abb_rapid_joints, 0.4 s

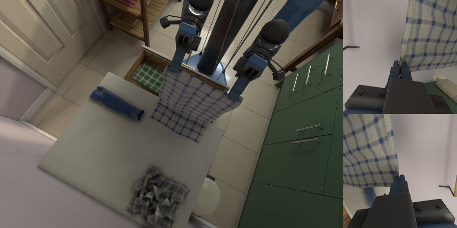R joints -21 14 138 -13 -85 -83, 571 -86 1092, 93 10 -36, 36 4 93, 3. L joints -16 13 140 -10 -85 -85, 570 116 1091, 93 -9 -36, -36 3 -93, 9. Torso joints 587. Base. Camera 845 3 1521, -30 -6 -95, -45 89 8
T_ROB_R: MoveAbsJ [-20.6,14.3,138.4,-13.3,-84.8,-83.3], vmax, fine, tool0;
T_ROB_R: g_MoveTo 2.7;
T_ROB_L: MoveAbsJ [-15.9,13.0,140.2,-9.8,-84.9,-85.2], vmax, fine, tool0;
T_ROB_L: g_MoveTo 8.8;
Set_torso [586.8];
Set_base [0.0,0.0,0.0];

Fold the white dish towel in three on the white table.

T_ROB_R: MoveAbsJ [-22.5,8.9,140.7,-15.7,-82.7,-81.8], vmax, fine, tool0;
T_ROB_R: g_MoveTo 4.7;
T_ROB_L: MoveAbsJ [-17.7,7.4,142.5,-12.2,-82.4,-83.9], vmax, fine, tool0;
T_ROB_L: g_MoveTo 5.2;
Set_base [0.0,0.1,0.0];
